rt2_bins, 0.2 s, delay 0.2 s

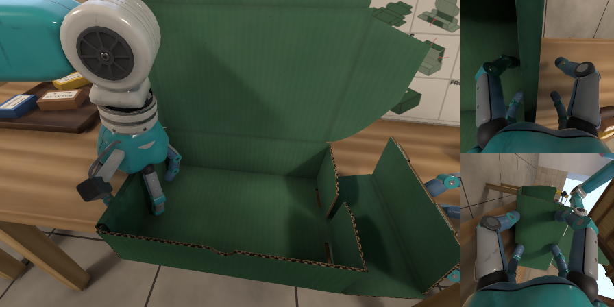R 310 -196 826, 1 98 -21, 58 17 80, 74, tips 0 -44 124, 44 0 123, 0 43 123, -44 0 123. L 363 173 781, 0 17 -99, -73 68 11, 75, tips 0 44 123, 45 0 123, 0 -44 123, -44 0 123. Base. Head 7 42. Camera 158 10 1050, 74 9 -67, 12 -99 0

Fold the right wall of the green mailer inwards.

0 136 148 133 116 138 123 122 128 128 128 128 128 128 128 126 128 128 128 128 128 128 128 128 128 128 92 128 128 128 128 128 128 128 129 128 128 128 128 128 128 128 128 128
